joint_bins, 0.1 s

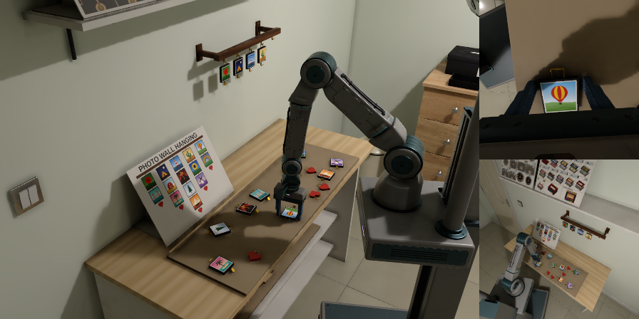R joints 15 44 2 131 -18 5 -69, 411 -80 25, 0 0 -100, 96 -28 0, 71. Torso joints 598. Base. Camera 388 1290 1061, 13 -85 -50, -99 -14 -1

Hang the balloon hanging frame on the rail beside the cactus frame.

128 128 128 128 128 128 128 113 128 128 128 128
